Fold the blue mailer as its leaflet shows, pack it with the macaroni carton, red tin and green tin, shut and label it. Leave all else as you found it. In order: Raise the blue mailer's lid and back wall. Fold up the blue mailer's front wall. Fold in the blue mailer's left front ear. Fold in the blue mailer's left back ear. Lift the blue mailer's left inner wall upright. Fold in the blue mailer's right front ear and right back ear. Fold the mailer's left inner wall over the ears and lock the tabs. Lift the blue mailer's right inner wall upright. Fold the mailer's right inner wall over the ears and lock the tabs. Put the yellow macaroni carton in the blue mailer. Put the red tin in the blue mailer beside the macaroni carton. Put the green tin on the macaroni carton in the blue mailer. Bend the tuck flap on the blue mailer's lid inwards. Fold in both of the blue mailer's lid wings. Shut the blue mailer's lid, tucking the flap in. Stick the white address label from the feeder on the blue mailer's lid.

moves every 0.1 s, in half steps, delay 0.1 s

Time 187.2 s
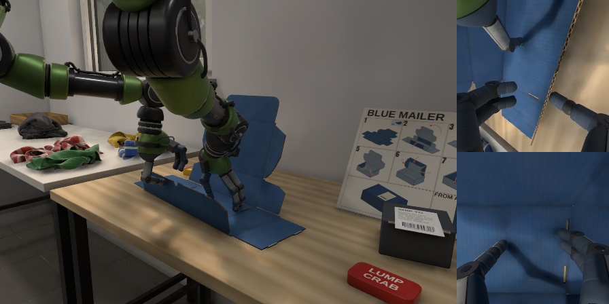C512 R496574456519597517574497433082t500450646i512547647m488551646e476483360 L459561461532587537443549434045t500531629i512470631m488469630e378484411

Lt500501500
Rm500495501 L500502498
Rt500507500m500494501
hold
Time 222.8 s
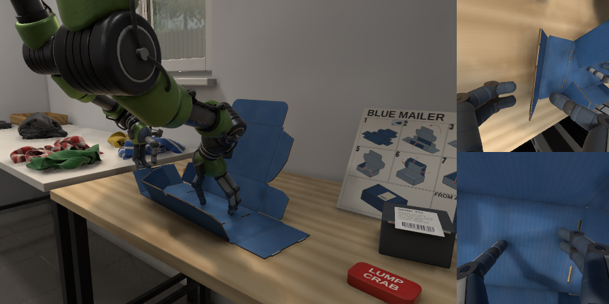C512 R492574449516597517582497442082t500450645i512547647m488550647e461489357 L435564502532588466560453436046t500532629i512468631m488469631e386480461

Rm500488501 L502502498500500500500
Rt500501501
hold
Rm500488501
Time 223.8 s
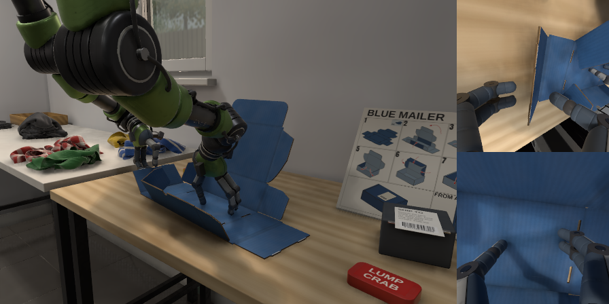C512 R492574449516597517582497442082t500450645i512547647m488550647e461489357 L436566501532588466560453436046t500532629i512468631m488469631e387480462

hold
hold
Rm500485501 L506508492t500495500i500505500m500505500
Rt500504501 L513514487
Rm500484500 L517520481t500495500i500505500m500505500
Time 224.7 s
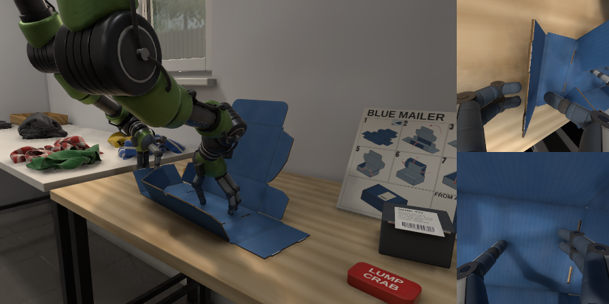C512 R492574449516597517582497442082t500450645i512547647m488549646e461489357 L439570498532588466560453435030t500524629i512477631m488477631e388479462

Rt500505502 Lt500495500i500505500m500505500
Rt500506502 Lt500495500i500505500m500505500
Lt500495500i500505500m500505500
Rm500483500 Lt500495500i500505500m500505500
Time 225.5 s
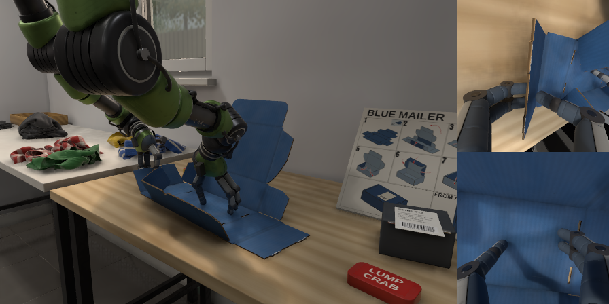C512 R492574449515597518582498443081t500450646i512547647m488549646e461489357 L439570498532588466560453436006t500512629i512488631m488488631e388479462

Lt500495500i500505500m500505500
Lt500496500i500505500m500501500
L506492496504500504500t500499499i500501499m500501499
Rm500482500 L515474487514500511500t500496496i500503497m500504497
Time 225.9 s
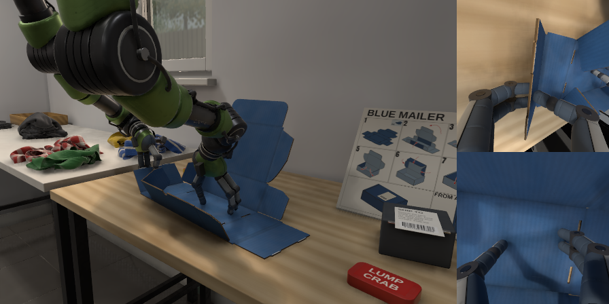C512 R492574449516597518582497443081t500450645i512547647m488549646e461489357 L439570498532588466560453436000t500508630i512492632m488491632e388479462

L523456477523500515500t500494495i500505496m500506496
Rt500506501 L529444469531500519500
L534438463535498524500
Rt500507501 L540438460537498524500m500505498
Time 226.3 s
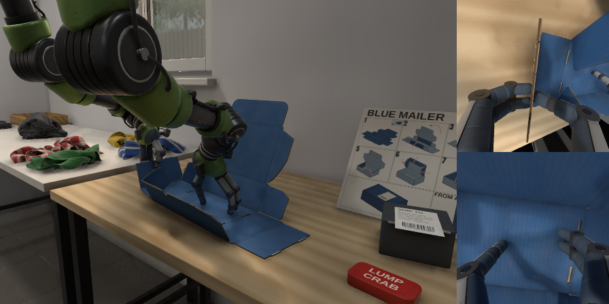C512 R492574449516597518582497443080t500450645i512547647m488548646e462489357 L441565496525594475563465431000t500507629i512492630m488492630e386485448

L542440456537498522500
Rm500482501 L546446452537498520500
L548454450535496518500
L550462446533496516500
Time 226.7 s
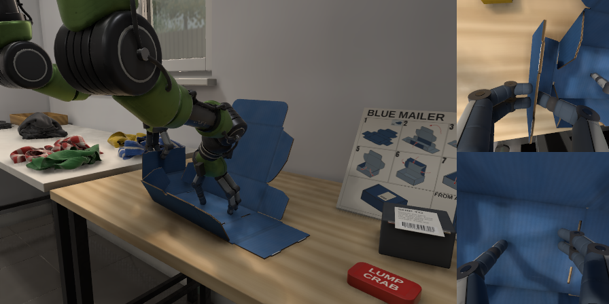C512 R492574449516597518582497443080t500450645i512547647m488548646e462489357 L448554488510599499568492427000t500508629i512492630m488492630e383489433

L553468444532496511500
L555476444528496509500
Rt500508501 L555482442524496505500
L555492442518498503500
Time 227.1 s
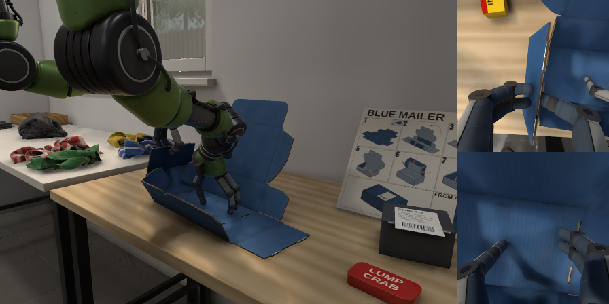C512 R492574449516597518582497443080t500450646i512547647m488548647e462489357 L456549479502599517569511429001t500509630i512492630m488491630e380490425

L552498446512498503500t500492494
L538502464
Rm500483500
L508502496t500490493i500503498m500505499
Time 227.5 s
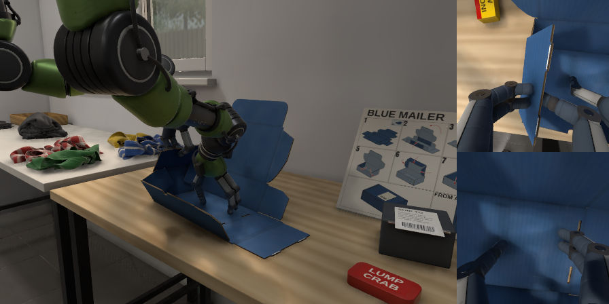C512 R492574449516597518582497443080t500450646i512547647m488548647e462489357 L464548471500597524569518430002t500510631i512492630m488490629e380490424

L504502502500500498500
L502502502
Rt500509500 Lm500505500
L496502510496500496500t500496497i500502499m500503500
L483502523492502492500t500501500i500500501m500501500
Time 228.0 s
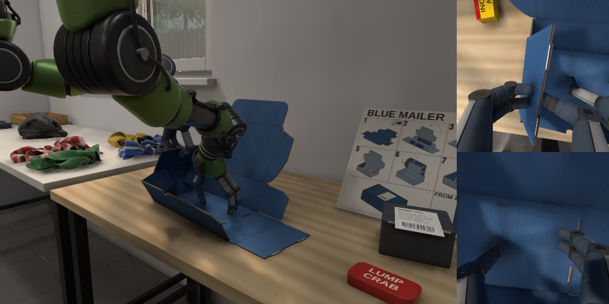C512 R492574449516597518582497443080t500451645i512547647m488548647e462489357 L464548471500597524569518430002t500510630i512492630m488490629e380490424

L472502535487502487500t500502500i500498500m500499500
L464502542485504485500t500503500i500497500m500497500
L462502544485504485500t500503499i500495500m500495500
L460506544485504485500t500509499i500491500m500490500
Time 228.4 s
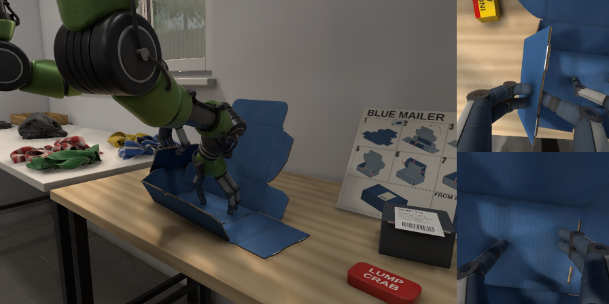C512 R492574449516597517582497443080t500451645i512547647m488548647e461489357 L460548476507598517569508428007t500513631i512490630m488488629e379490424

L462498542487502487500t500516499i500483500m500483501
Rt500508501 L466482539488502491500t500519501i500478501m500481505
L473458531490502498500i500484501m500488502
L479440525492500502500i500492501m500494501
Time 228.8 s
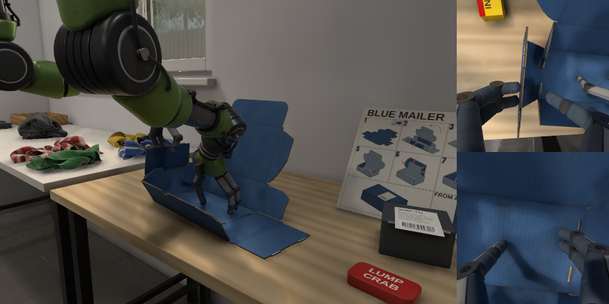C512 R492574449516597517582497443080t500451645i512547647m488548647e461489357 L454547482513599510568498427036t500527630i512475631m488473631e378490424

L487444517496500504500t500502500
L494464510
hold
hold
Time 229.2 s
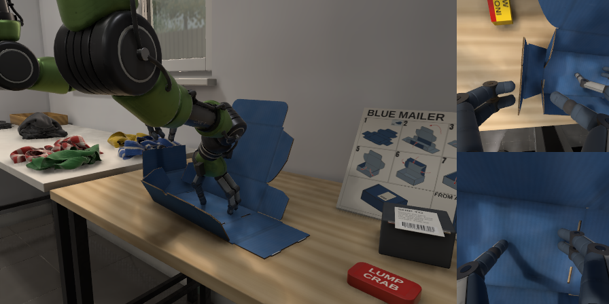C512 R492574449516597517582497443080t500451645i512547647m488548647e461489357 L451538485513599507568497427050t500534631i512467632m488467632e379490426

hold
R498516494 L504498498t500499499i500501499m500500499
R496478492 L513478483502500498500t500498500i500502500m500501500
R492432490 L526460463504500496500t500493498i500505499m500504499
R490388490t500504500m500491499 L545464432510498494500t500498499i500502499m500501499
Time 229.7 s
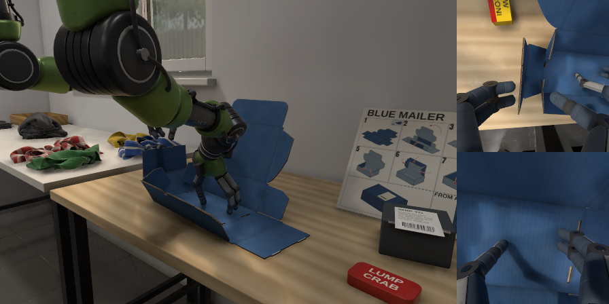C512 R492574449516597517582497443073t500454646i512547647m488541647e461489357 L452538485513599507568497427048t500533631i512468631m488468632e379490426

R491364482500498498500t500495500m500509500 L560484407514498491500t500493496i500506497m500506497
R504374460498490494500t500493499m500514500 L573510393516498491500t500503500i500499500m500499499
R525398439495480486500m500513500 L579530397514500491500
R546436420491472480500m500508500 L584558420508500498500
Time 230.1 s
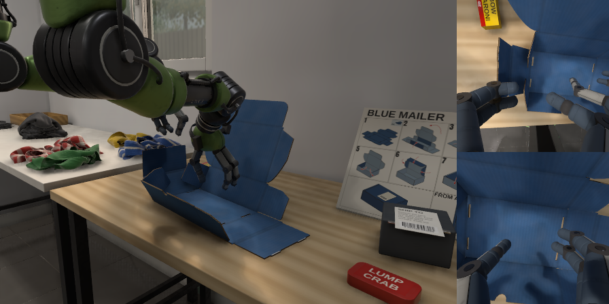C512 R491555446517597517583496444073t500454646i512547647m488540647e458490350 L461534472516598514569499427039t500528628i512472630m488472630e375490421

R558466411487466475500 L585580442504500504500
R564486405487462475500 L580600462500498508500
R565494401487460473500 L567610471498498508500
R563496399487460473500 L543618480
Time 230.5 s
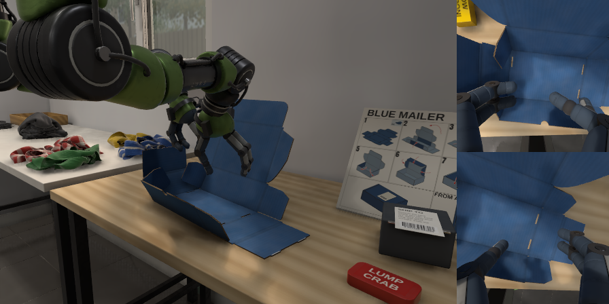C512 R498547434524596516589485457079t500451645i512548647m488548647e454490344 L473543462515597518569503427046t500532630i512470631m488469630e379490423

R558496403487462473500 L523622487
R541496430489474481500 L506624492
L502620496
R505500488496496496500 L500594498
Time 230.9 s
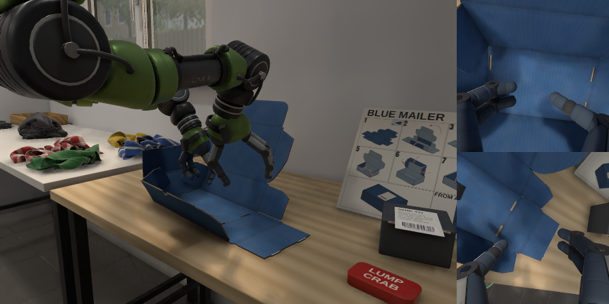C512 R510546417535592517593468481079t500451645i512548647m488548647e450490339 L481565458512598517569504428046t500532630i512469631m488469630e386489426

R500500498 L500566500500500500500
L498542500
L498532498
L496522498
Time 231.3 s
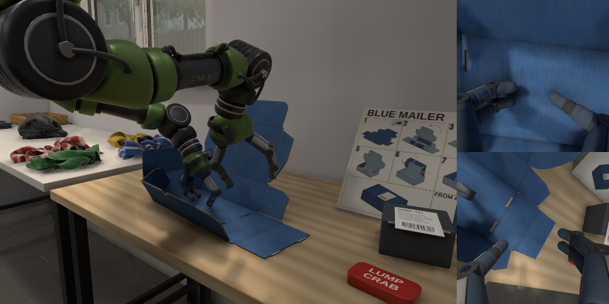C512 R511546416536592516593466484079t500451645i512548647m488548647e450489339 L481578458512598517569504428045t500532629i512469631m488469630e391488428

hold
hold
Lt500503503m500502502
hold
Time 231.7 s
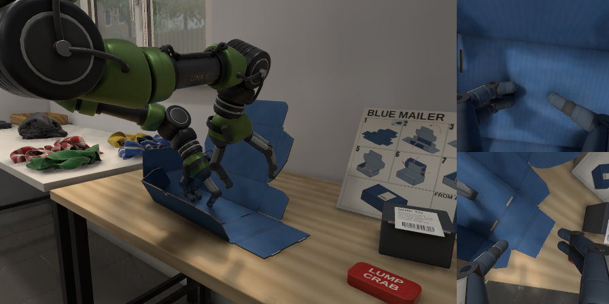C512 R510546415537592516593466483079t500451645i512548647m488548647e450489339 L482579458513598517569503428044t500530627i512469631m488468629e391488428

Lt500504504m500502503
hold
Lt500504504m500502503
R502500500 Lt500505504
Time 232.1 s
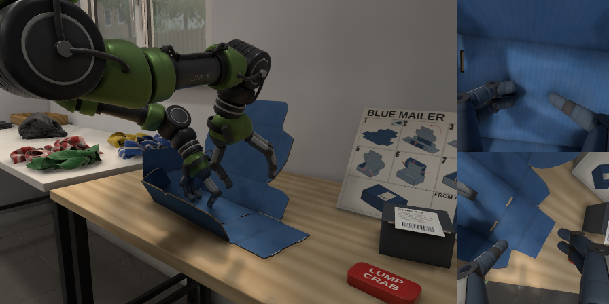C512 R510546415537592516593466483079t500451645i512548647m488548647e450489339 L482579458513598516569503428044t500531628i512469631m488468630e391488428

hold
Lt500505505
Lm500502503
Lt500506505
Lt500506504
Lt500507504
Rt500497500i500504500m500503500
Rt500482499i500517499m500517499
Rt500466494i500535494m500533494
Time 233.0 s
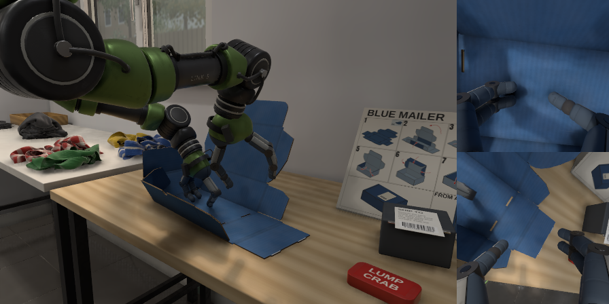C512 R511546415537592516593466483079t500451645i512548647m488548647e450489339 L482578458513598516569503428044t500531630i512469631m488469631e391488428

Rt500457486i500546484m500545485 Lt500507504
Rt500464483m500538482
Rt500478486i500522486 Lt500508503m500501501
Ri500510493m500510493
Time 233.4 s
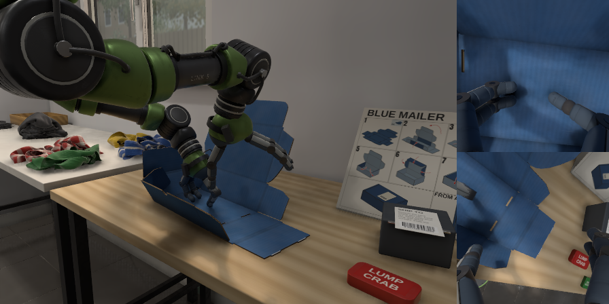C512 R511546415537592516593466483126t500407634i512593635m488592636e450489339 L482578458513598516569503428044t500531630i512469631m488469631e391488428

Rt500496497
Lt500508504
R498500494504492500500 L496522498
R495502486510478502500 L496524498t500508504
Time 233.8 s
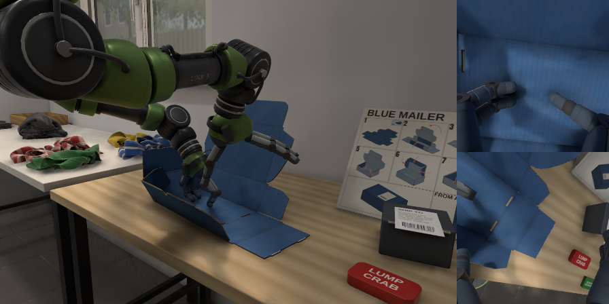C512 R511546415537592516593466483126t500398627i512603628m488603629e450489339 L481578458513598516569502428045t500531629i512469631m488469630e391488428

R491502476516466505500 Lt500509504
R491502472520460505500
R491502472522458505500
R491504472522458505500 Lm500500502
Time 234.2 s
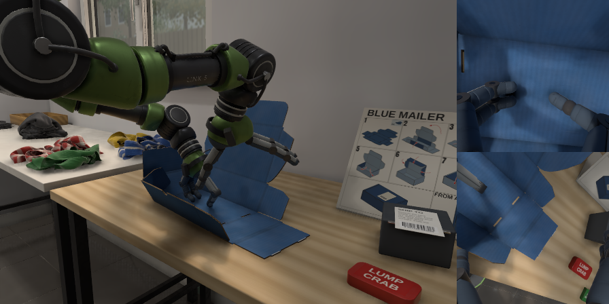C512 R509546412532591528595468496126t500397627i512603628m488603629e447489336 L481578458514598516569502428045t500531629i512469631m488469630e391488428

R489508473522458505500
R489518475522460507500
R489540485523464513500 Lt500510504
R490572500527472521500
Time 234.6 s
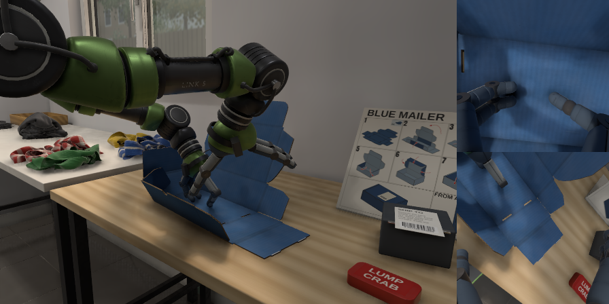C512 R507547408520587546594471515126t500397627i512603628m488603629e442489336 L481578458514598516569502428045t500531629i512469631m488469630e391488428

R493598514529480527500
R501610526529484529500 Lm500499502
R520590541523486525500
R545558558515486517500
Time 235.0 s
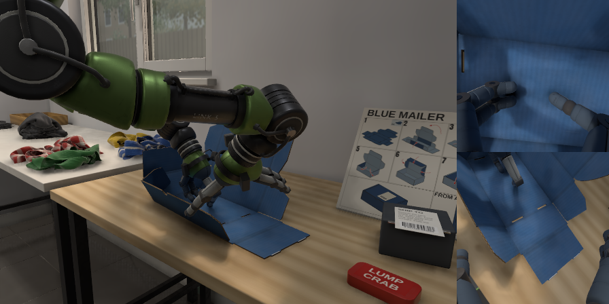C512 R505560409501579561595480524126t500397627i512603628m488602629e448489341 L481578458514598516569502428045t500532629i512469631m488470630e391488428

R567526573508488508500 Lt500510505
R578510582504488502500
R572506581504486502500 Lt500511505
R559506577504478502500
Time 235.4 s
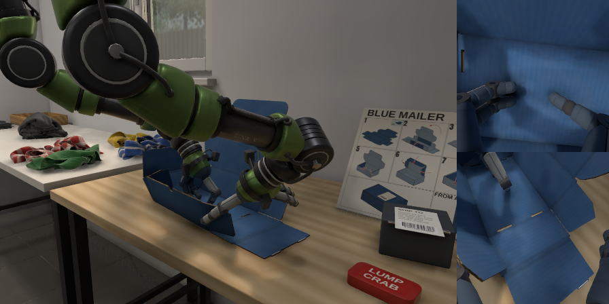C512 R512567418491574566594485529126t500397626i512603628m488602629e466489351 L481578458514598516569502428045t500531629i512469631m488469630e391488428

R535504566504470502500
R510502554506460502500
R490504546506456504500 Lm500499503
R480504539506454504500t500502501 Lt500512505
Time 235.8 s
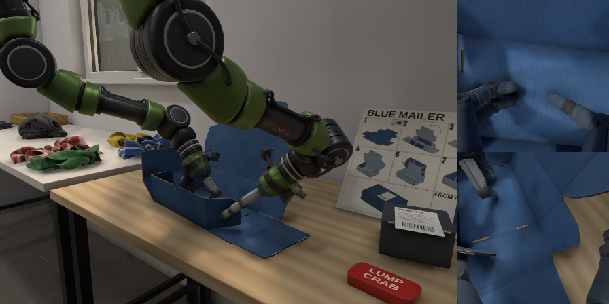C512 R520568432479572566588485544126t500396626i512603628m488602629e484484363 L482578458514598516569502428045t500531629i512469631m488469630e391488428

R471504525504462504500
R460504502502474502500t500501501 Lm500498503
R451506482500486502500
R445508468498492502500t500498498
